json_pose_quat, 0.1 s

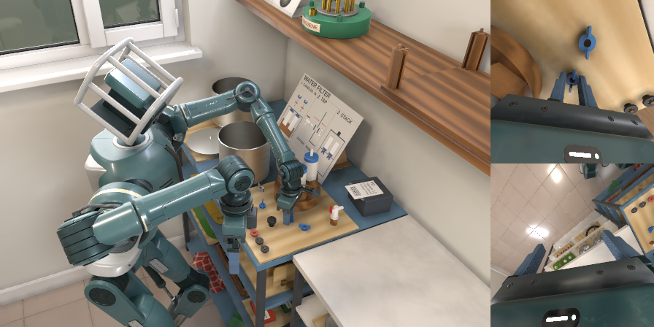R 347 -333 350, 0 0 -100, 0 100 0, 110. L 491 124 22, 1 0 -100, -42 -91 -1, 23. Base. Camera 407 -1049 1108, -5 81 -59, 100 6 0
{"right": {"position": [0.347, -0.333, 0.350], "rotation": [0.000, 0.000, 1.000, 0.000], "gripper": 0.110}, "left": {"position": [0.491, 0.124, 0.022], "rotation": [0.003, -0.976, 0.217, -0.002], "gripper": 0.023}, "base": [0.000, 0.000, 0.000]}

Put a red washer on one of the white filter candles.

{"left": {"position": [0.489, 0.114, 0.030], "gripper": 0.012}}
